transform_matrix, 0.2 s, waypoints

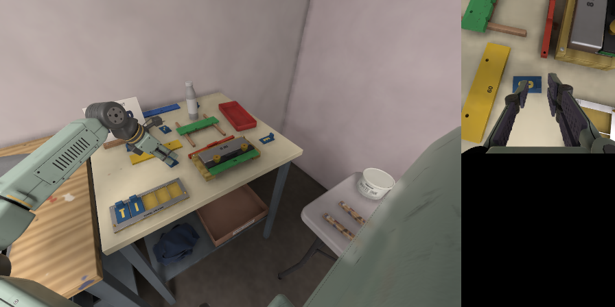R 760 -203 59, 6 -50 -87, -99 -11 0, 32. Camera 221 -54 516, 58 -48 -66, -64 -77 0
matrix: 0.093 -0.994 0.057 0.760 -0.861 -0.109 -0.496 -0.203 0.500 -0.003 -0.866 0.059; gripper: 0.032

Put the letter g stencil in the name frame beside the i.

matrix: 0.093 -0.994 0.057 0.760 -0.861 -0.109 -0.496 -0.205 0.500 -0.003 -0.866 0.053
